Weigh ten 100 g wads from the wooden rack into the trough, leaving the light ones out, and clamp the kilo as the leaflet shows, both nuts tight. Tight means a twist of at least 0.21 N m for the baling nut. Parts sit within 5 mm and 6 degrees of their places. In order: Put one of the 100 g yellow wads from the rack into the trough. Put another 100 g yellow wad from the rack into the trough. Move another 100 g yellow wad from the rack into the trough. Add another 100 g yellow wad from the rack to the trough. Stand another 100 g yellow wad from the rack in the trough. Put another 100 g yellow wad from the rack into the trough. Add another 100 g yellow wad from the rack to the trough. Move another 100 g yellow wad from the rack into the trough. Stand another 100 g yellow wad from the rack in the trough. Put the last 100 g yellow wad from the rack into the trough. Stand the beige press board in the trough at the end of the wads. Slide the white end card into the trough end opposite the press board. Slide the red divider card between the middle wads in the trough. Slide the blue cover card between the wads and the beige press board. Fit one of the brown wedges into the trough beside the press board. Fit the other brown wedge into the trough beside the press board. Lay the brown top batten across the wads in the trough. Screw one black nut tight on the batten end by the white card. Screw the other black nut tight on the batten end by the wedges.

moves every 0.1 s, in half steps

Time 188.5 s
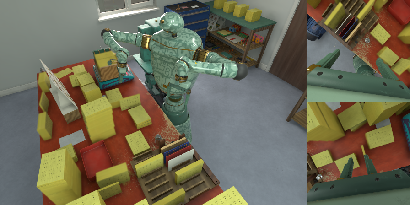C543 R429711533476597492467500594033e405648599 L529690454486597480418500558110e609644457

B526524545
B527525546
B528526548
B528527549
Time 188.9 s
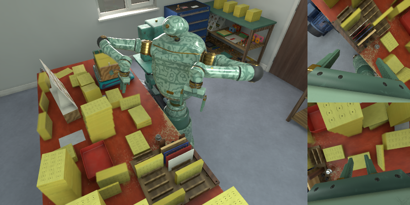C543 R438711502478597489454500589033e405648565 L548690438489597479411500546110e627644452

B529528550
B529528551
B530528552
B530528551
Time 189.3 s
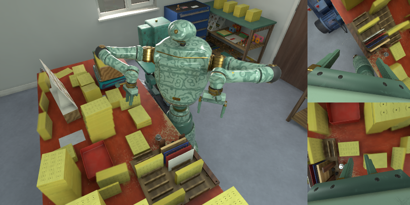C543 R453711471480597485441500581033e411648527 L572691424492597477405500532110e647644450

B529528551
B529527550
B529527549
B528526548
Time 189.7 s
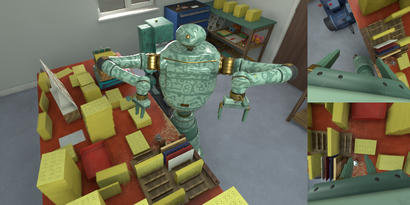C543 R472711442482597482430500571033e422648491 L597690413496597476401500517110e667644450

B526525546
B525524544
B525523541
B523521539
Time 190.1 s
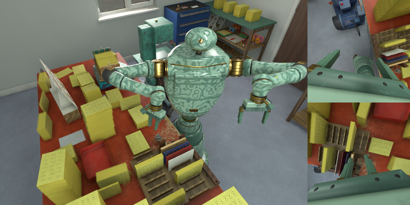C543 R493711419485597480421500561033e437648461 L620690407499597476400500503110e685644454

B521520537
B520518534
B518516530
B516514526
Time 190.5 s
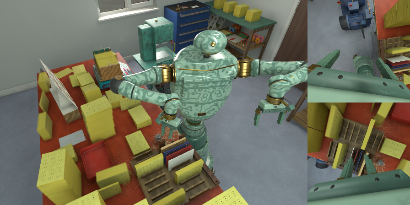C543 R511711403487597479415500552033e450648440 L639691405501597476400500493110e698644458

B514512523
B511510519
B509508515
B507506511
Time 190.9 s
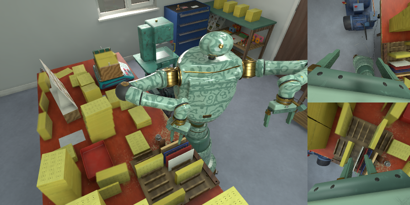C543 R521711395488597478412500547033e459648428 L649691404503597476401500487110e705644461

B504504507
B502502504
hold
hold
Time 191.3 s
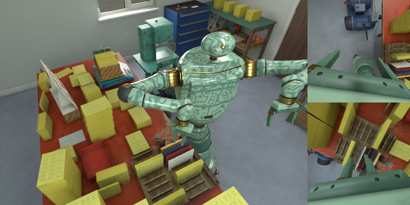C543 R524711393488597478411500546033e461648425 L652691405503597476401500486110e707644462

hold
hold
R492522468503512497505
R483546433506524494500
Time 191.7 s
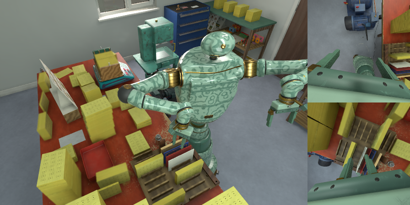C543 R523714389489597480414500551038e462649425 L652690405503597476401500486110e707644462

R478558418507528492500
R478556418507528492500
R477554420507528492500
R479554419505528491500
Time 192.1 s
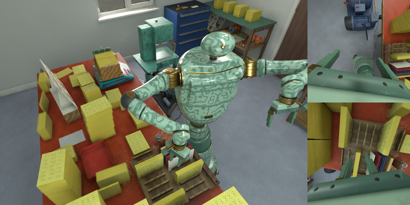C543 R518726371491599489427501568038e465656420 L651690405503597476401500486110e707644462

R479556419505528491500
R480556417505528491500
R480554417505528491500
R478554418505528491500
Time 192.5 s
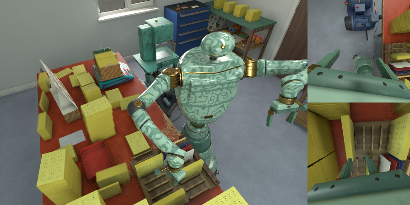C543 R513739354496600496443501582038e473663413 L651691404503597476401500486110e707644462

R479554419505528491500
R480550423505526493500
R489532452501516496500
R498510482
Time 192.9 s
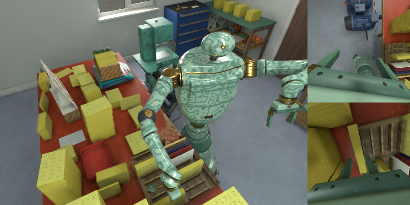C543 R510748341500600501456499590038e485671406 L652691404503597476401500486110e707644462

hold
hold
hold
hold
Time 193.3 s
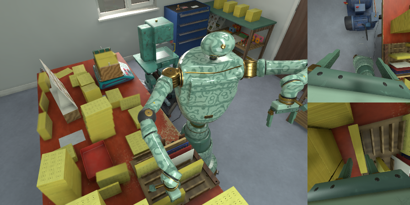C543 R510747341500600500456500590038e485671406 L651691404503597476401500486110e707644462

hold
R500500500
hold
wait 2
R502536507
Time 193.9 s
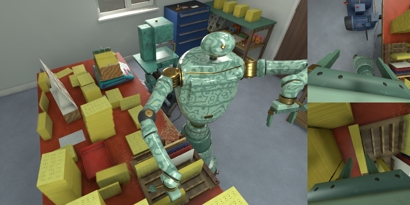C543 R510748341500600499456500590038e485671406 L652691404503597476401500486110e707644462

R503572510
R502572507
R499550502
R499526502
